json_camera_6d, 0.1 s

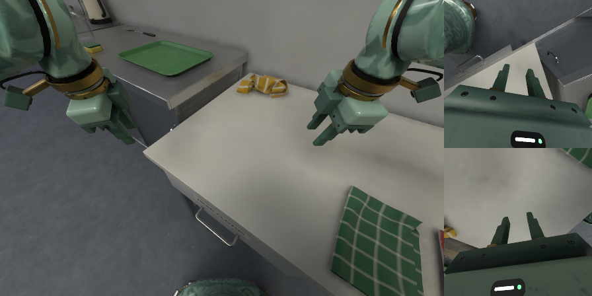R 220 -35 343, 0 51 86, 0 86 -51, 36. L -217 -38 345, 0 51 86, -25 -83 49, 36. Base. Head 0 50. Camera 1194, 0 -64 -77
{"right": {"position": [0.220, -0.035, 0.343], "rotation": [1.000, 0.002, 0.000, -0.002, 0.862, -0.507], "gripper": 0.036}, "left": {"position": [-0.217, -0.038, 0.345], "rotation": [-0.967, 0.221, -0.125, -0.254, -0.834, 0.490], "gripper": 0.036}, "base": [0.000, 0.000, 0.000], "head": [-0.001, 0.872]}

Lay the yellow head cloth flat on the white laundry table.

{"right": {"position": [0.219, -0.035, 0.343], "rotation": [1.000, 0.002, -0.001, -0.002, 0.862, -0.507], "gripper": 0.036}, "left": {"position": [-0.218, -0.038, 0.345], "rotation": [-0.967, 0.221, -0.125, -0.254, -0.834, 0.490], "gripper": 0.036}, "base": [0.022, 0.028, 0.003], "head": [-0.001, 0.872]}
